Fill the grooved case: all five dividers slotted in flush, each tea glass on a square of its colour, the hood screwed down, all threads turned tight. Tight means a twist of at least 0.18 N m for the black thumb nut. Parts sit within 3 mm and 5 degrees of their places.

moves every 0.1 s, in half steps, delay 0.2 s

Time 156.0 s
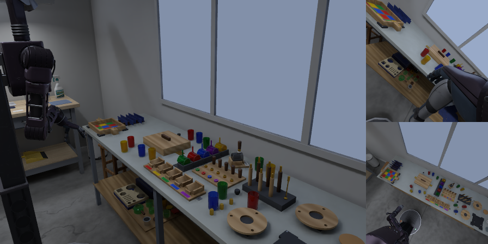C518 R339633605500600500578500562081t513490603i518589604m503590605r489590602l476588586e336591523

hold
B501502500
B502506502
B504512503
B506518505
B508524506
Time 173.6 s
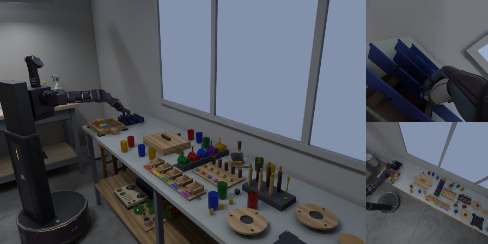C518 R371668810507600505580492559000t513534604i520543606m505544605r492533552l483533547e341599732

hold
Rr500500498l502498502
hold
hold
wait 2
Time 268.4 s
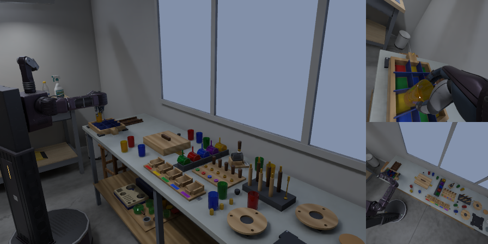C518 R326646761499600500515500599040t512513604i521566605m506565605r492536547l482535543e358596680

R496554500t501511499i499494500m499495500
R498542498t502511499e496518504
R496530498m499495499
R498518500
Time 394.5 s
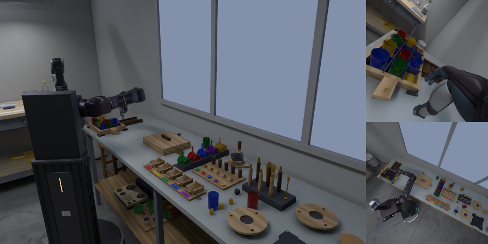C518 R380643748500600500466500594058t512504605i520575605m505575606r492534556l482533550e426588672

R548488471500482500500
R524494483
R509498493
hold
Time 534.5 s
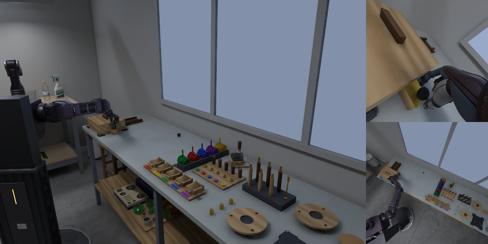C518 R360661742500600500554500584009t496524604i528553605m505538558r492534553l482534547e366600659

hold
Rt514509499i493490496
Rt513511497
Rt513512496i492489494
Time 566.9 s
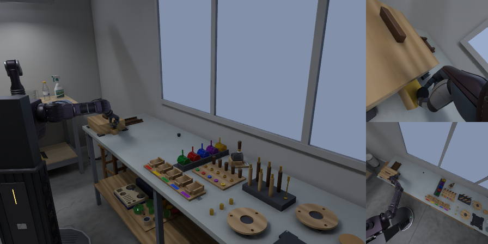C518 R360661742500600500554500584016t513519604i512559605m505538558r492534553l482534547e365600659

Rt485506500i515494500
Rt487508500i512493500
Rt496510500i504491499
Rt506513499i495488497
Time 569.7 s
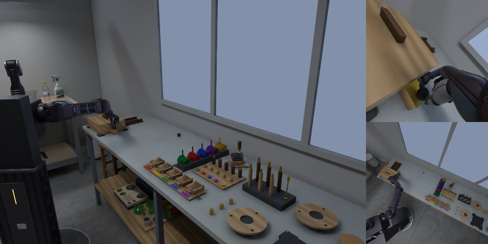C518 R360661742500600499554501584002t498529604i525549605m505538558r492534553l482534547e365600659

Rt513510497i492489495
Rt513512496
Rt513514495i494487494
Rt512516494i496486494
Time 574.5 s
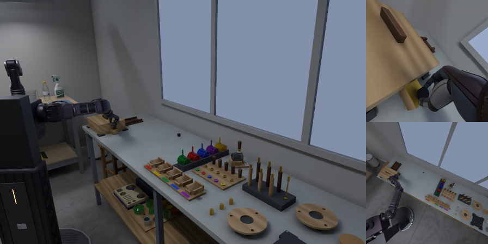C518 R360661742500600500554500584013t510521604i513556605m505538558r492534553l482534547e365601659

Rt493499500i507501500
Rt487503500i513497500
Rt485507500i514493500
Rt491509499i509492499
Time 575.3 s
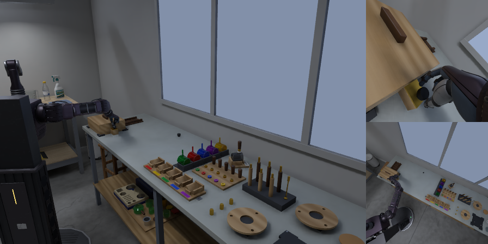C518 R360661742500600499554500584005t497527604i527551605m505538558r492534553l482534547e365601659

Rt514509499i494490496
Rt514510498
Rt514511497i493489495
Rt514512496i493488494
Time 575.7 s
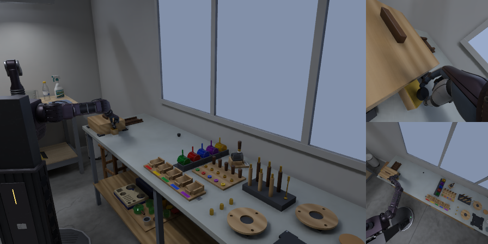C518 R360661742500600500554500584004t500527604i524550605m505538558r492534553l482534547e365601659

Rt515513495
Rt515514495i495487494
Ri496486495
Ri497486495
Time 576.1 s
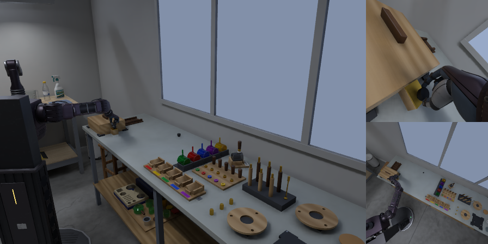C518 R360661743500600500554500584008t502524603i519553605m505538558r492534553l482534547e365601659

Rt510498500i496503500
Rt509495501i497506500
Rt508495501i498506500
Rt499498500i504503500
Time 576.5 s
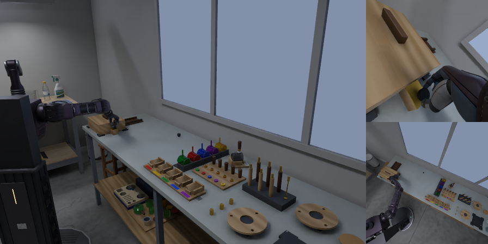C518 R360662743500600500554500584013t506521603i513556605m505538558r492534553l482534547e366601659

Rt490501500i511499500
Rt485506500i514494500
Rt487508500i512493500
Rt496510500i504491499
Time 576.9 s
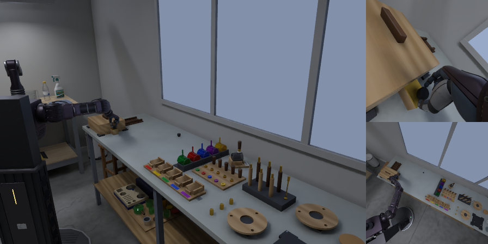C518 R360661742500600499554500584017t505518604i520559605m505538558r492534553l482534547e365601659

Rt506513499i496488497
Rt512515498i491484495
Rt514509499i493489496
hold
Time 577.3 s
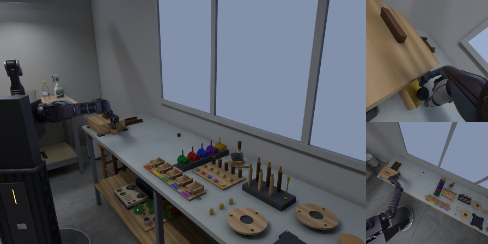C518 R360661742500600499554501584003t498528604i526549604m505538558r492534553l482534547e365601659

Rt514509499i494489496
Rt514510497i493489495
Rt515511497
Rt516512496i494489494
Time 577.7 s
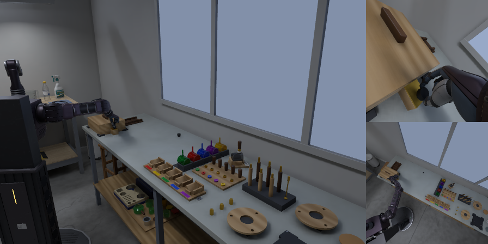C518 R360661742500600500554500584004t499527604i524550605m505538558r492534553l482534547e365601659

Rt517513496i495488495
Ri495488495
Rt518514496
Rt514497501i495504500
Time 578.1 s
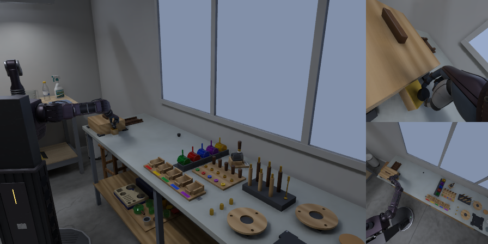C518 R359662743500600500554500584007t499526602i519552605m505538558r492534553l482534547e365601659

Rt514495502i495506501
Rt512494501i496507500
Rt503496500i501504500
Rt493500500i508501500
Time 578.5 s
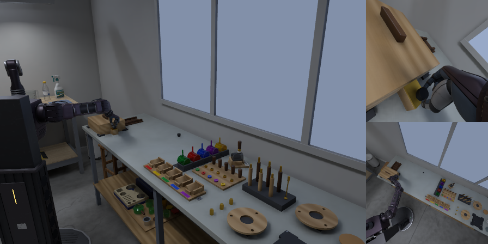C518 R360662742500600500554500584013t506521604i513556605m505538558r492534553l482534547e366601659

Rt486504500i513496500
Rt486508500i514493500
Rt492509500i507492500
Rt502512500i499489499
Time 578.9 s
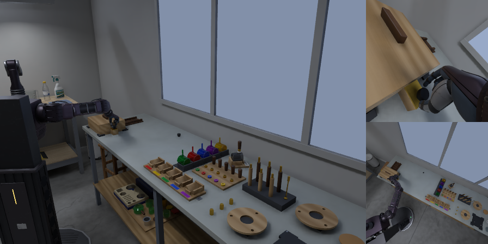C518 R360661743500600499554500584015t501520604i522558605m505538558r492534553l482534547e365601659

Rt511515499i493486496
Rt513515498i492485495
Rt514510499i493490496
hold
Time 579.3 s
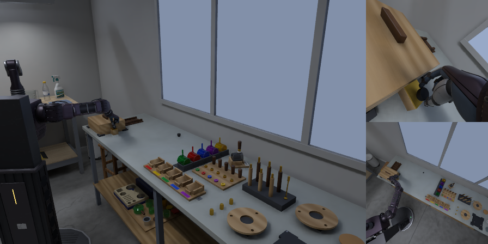C518 R360661742500600499554500584003t498528604i525549605m505538558r492534553l482534547e365601659

Rt515510498i494490495
Rt514511497i494489495
Rt515512496i494489494
Rt516513495i494489494
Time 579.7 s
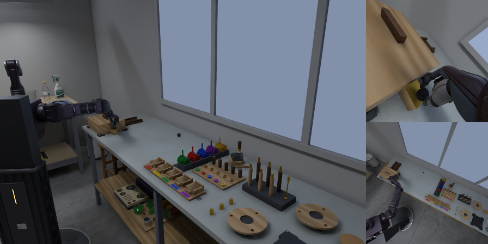C518 R360661742500600500554500584005t500526604i523550605m505538558r492534553l482534547e365601659

Ri495488495
Rt517515496
hold
Rt512510498i499491497
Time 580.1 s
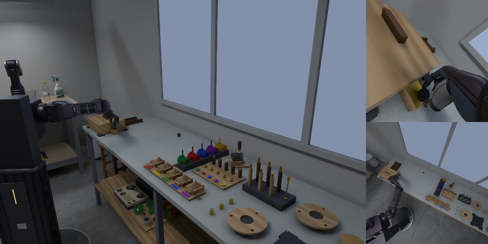C518 R360662743500600500554500584008t500524603i516552605m505538558r492534553l482534547e366601659

Rt512500500i498501499
Rt512493501i497507500
Ri498507500
Rt506496501
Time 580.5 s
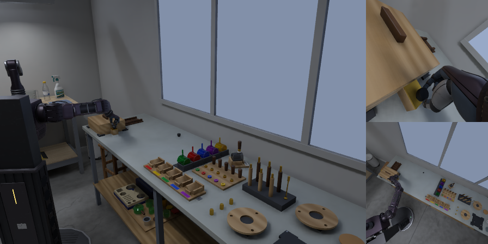C518 R361662742500600499554500584011t504522603i513554604m505538558r492534553l482534547e366601659

Ri500502500
Rt499500500i501500500
Rt500501500i500500501
Rm500500502r500500501l500500501
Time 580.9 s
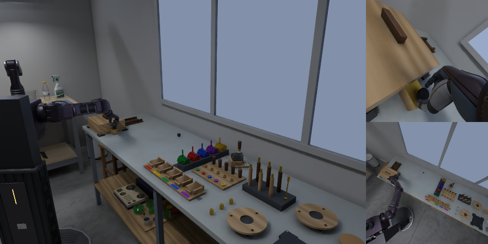C518 R360661743500600500554500584020t512517604i512560605m505538558r492534553l482534547e365601659

Rm500499504r500500502l500499502
Rl501499503
Rt500498501i500502500
R498500498r500500501l500500501
Rt500498500l500500501
R498500498
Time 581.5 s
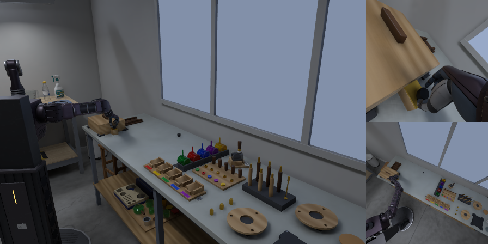C518 R360661742500600500554500584020t512517605i512562606m505536562r492534555l483533550e365601659

hold
R498500498
hold
hold
R498500498
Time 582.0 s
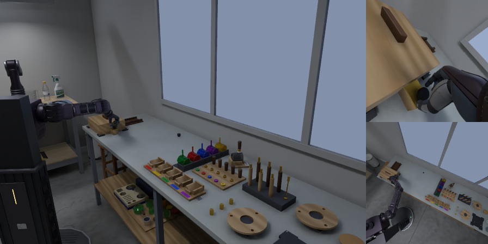C518 R360662742500600499554500584022t512515604i512563606m505536562r492534555l482533550e365601659

hold
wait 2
R498500500
hold
R498500498
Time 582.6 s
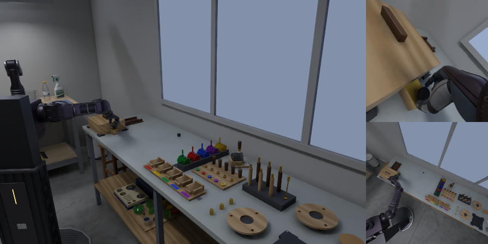C518 R360662742500600500554500584022t512515604i512563606m505536562r492534555l482533550e365601659

hold
hold
hold
hold
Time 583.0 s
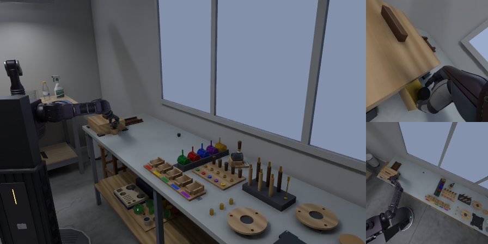C518 R360663742500600499554500584022t512515604i512563606m505536562r492534555l482533550e365601659

R498496498
R498494498
R498492498
hold
R498494498
hold
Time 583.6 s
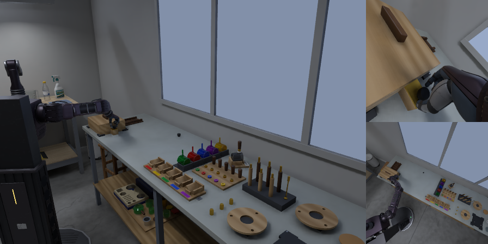C518 R360662742500600500554500584022t512515604i512563606m505536562r492534555l482533550e365601659

hold
hold
Rt500505500i500493499
hold
Rt500505500i500494500
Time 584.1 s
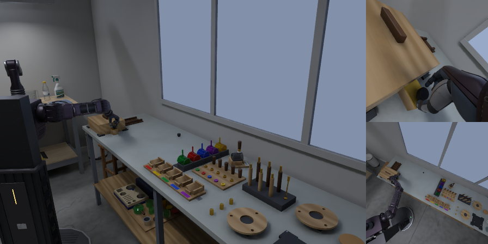C518 R360661742500600500554500584022t512516604i512563606m505537562r492534555l482533550e366601659

Rt500504500i500496500
Rt500499500i500496500
R498498500t501502499i501497499
Rt501508498i501492498m500500499r500500499l500500499
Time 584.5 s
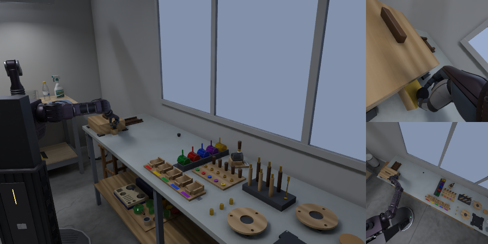C518 R360661742500600500554500584014t512520605i512557605m505536562r492534555l482533550e366601659

Rt501514497i502487496m500500497r500500497l500500498
Rt501515497i502486496l501500498
Rt501515497m500500497l501500498
Rm500500497r500500498l501500498
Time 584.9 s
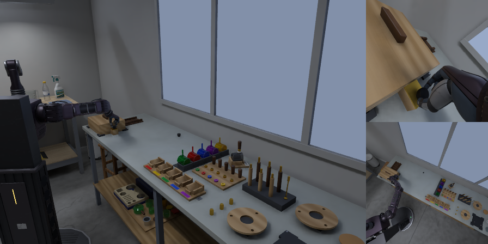C518 R360661742500600499554500584013t512520604i513555605m506537560r492534553l483533548e365601659

Rr500500498l500500498
Rt501515496i502486495m500500497r500500498l500500498
hold
Rm500500497r499500498l500500498
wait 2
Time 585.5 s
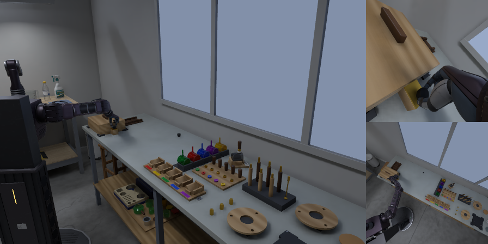C518 R360661742500600499554501584012t512520604i513554605m506537555r492534550l482533545e365601659

Ri502486496m500501499r500501498l500501499
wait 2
Rt501508498i501493498
Rt500499500i500500499m500499500r500499501l500499501
Rt500498500i500502500
Rt500496500i500504500
hold
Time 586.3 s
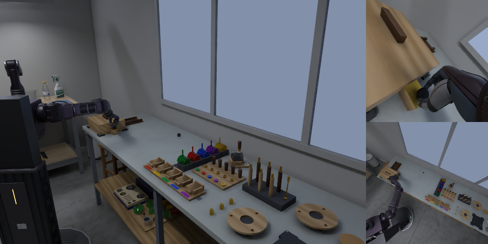C518 R360661743500600500554500584015t512519604i512556605m506537553r492534548l482533544e365601659

hold
Rt501500500i500502500m500500504r500500502l501500501
Rt500501500i500502500m500500505r500501504
Rt500501500m500500505l500501503
Rm500500505r500500503l500500503
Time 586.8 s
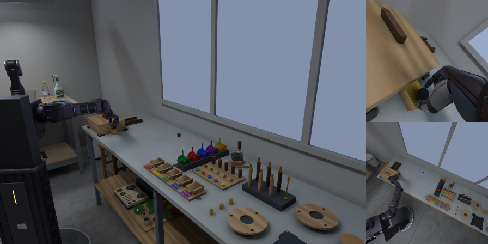C518 R360661743500600500554500584019t513516604i512560605m506536555r492534550l482533545e365601659

Rm500500504r500499503l500500503
hold
Rr500500502
R498498498500496500500l500500501
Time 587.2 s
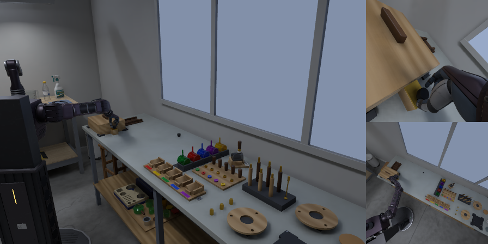C518 R360661743500600500554500584019t512517604i512561605m506536561r492534554l482533548e365601659

R498498498500478500500
R498498498500460500500
R498498498500448500500
R498498498500446500500
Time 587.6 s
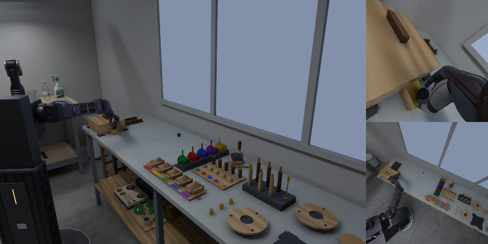C518 R360661742500600499542501591019t512517604i512561605m506536562r492534555l482533550e367601657

R500498498500446500500
R500498498500446500500
R500498498500446500500
R498498498502446500500
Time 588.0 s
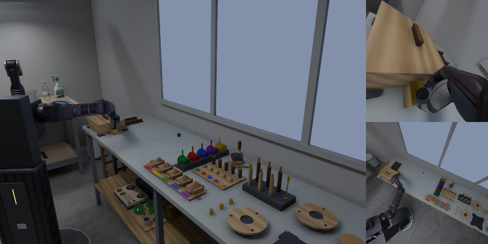C518 R360662742500600499505501600019t512517604i512561605m506536562r492534555l482533550e370602655

R498498498502448500500
R498498498500464500500
hold
hold
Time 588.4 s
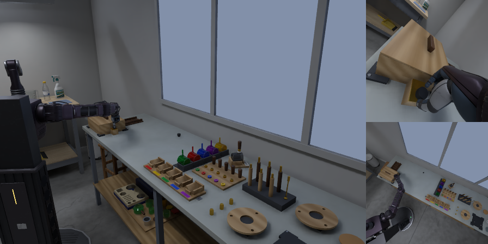C518 R360661742500600499472501596019t512517604i512561605m506536562r492534555l482533550e369605656

hold
Ri500501501
R496498498i500502501
hold
Ri501501500
hold
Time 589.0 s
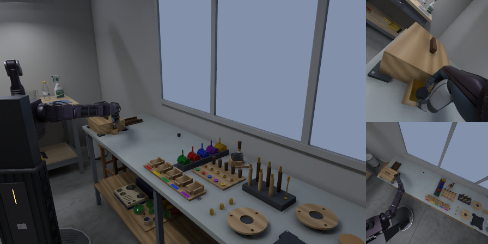C518 R360661742500600499471501596019t512517604i512561606m506536562r492534555l482533550e369605656

hold
Rt500505500i500494500
hold
Rt500505500i500494500
Rt500499500i500493500
Rt501505499i501494498
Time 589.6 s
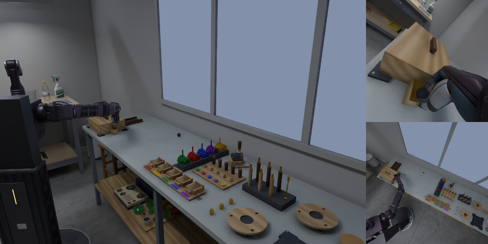C518 R360661742500600499471501596014t512519605i513556606m506536562r492534555l482533550e369605656

Rt501511497i501488496m500500498r500500498l501500499
Rt502517496i503484494m500500497l501500498
Rr500500497
Rm500500497l501500498
Rm500500497r500500498l500500498
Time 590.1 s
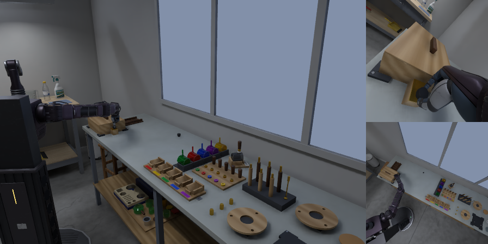C518 R360661742500600499471501596013t512520604i513555605m506537560r492534554l482533548e369605656

Rr500500498
Rm500500497r500500498l500500498
hold
Rm500500498r500500498l500501498
hold
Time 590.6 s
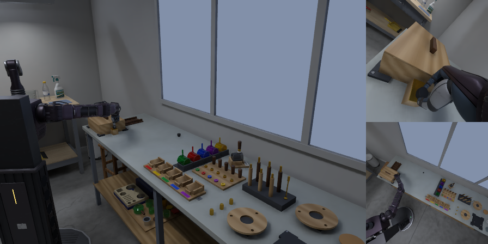C518 R360661742500600499471501596013t513521604i514555606m506537555r492534550l482533545e369605656

Rm500501498r500500498
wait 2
R496498498500506500500r500501499l500501499
R498498498500518500500
R498498498502528500500
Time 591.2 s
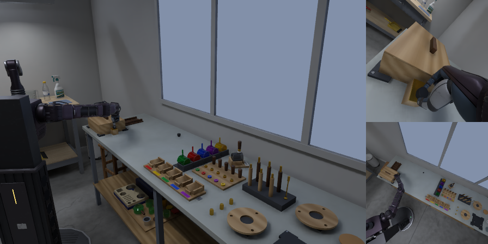C518 R360661742500600499472501596013t512521604i514555606m506538553r492534548l482534544e369605656

R498498498502532498500
R498498498500532498500r499501499
R498498498500532500500
R498498498500534500500
